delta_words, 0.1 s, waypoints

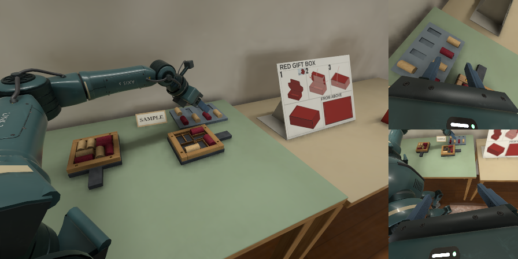R 358 33 -67, -38 62 69, 83 -10 55, 110. L 21 308 612, 54 72 44, 64 -1 -77, 58. Base. Head 34 34. Camera 1248, 0 56 83, 100 0 0

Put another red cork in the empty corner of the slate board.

R down 1 L right 4 down 12 away 30 tipaway 1 cw 12 tipright 1 B500500500 E498500
